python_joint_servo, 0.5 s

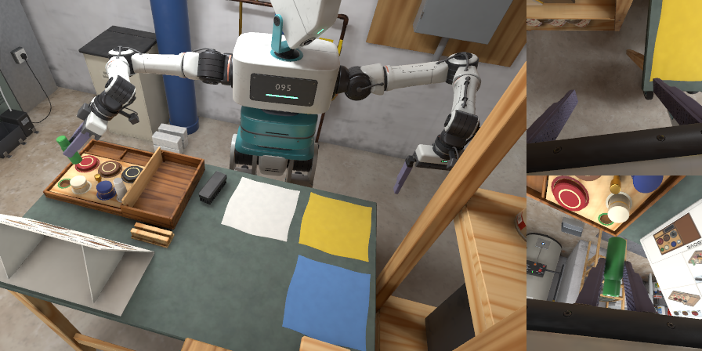R joints 130 99 -117 124 -134 105 -93, 363 -610 192, 24 -66 -71, 95 31 3, 30. L joints 11 106 -6 113 107 -88 21, 341 451 152, 0 0 -100, 0 -100 0, 128. Torso joints 342. Base. Camera 1053 -19 898, -69 -1 -73, -9 99 7
right.servo_j([2.274, 1.725, -2.036, 2.160, -2.338, 1.828, -1.624])
right.gripper.move(0.030)
left.servo_j([0.191, 1.856, -0.110, 1.978, 1.863, -1.539, 0.361])
left.gripper.move(0.128)
torso.move(0.342)
base.move(0.000, 0.000, 0.000)

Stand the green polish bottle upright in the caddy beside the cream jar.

right.servo_j([2.172, 1.982, -1.989, 2.182, -2.571, 1.479, -1.934])
right.gripper.move(0.026)
left.servo_j([0.189, 1.856, -0.108, 1.978, 1.862, -1.539, 0.361])
